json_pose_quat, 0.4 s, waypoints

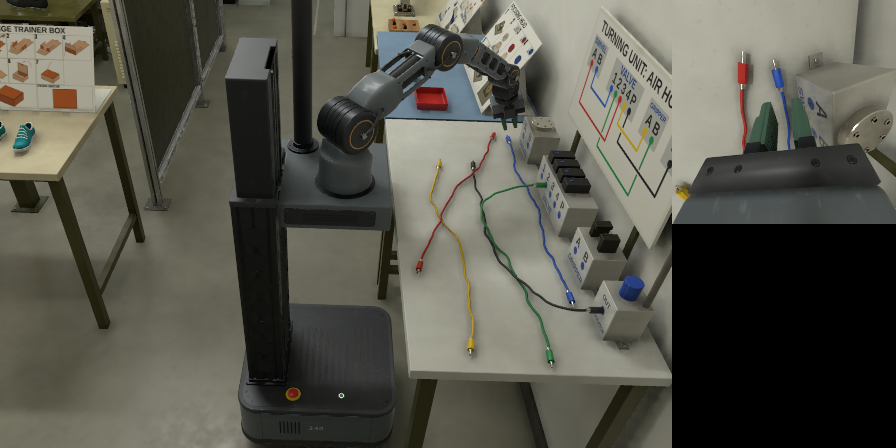R 581 398 935, 32 16 -93, 95 -4 32, 20. Base. Camera 38 -1249 1843, 0 77 -63, 100 2 3
{"arm": {"position": [0.581, 0.398, 0.935], "rotation": [0.057, 0.700, 0.691, 0.174], "gripper": 0.020}, "base": [0.000, 0.000, 0.000]}

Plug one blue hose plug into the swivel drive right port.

{"arm": {"position": [0.592, 0.414, 0.868], "rotation": [0.069, 0.699, 0.704, 0.106]}}
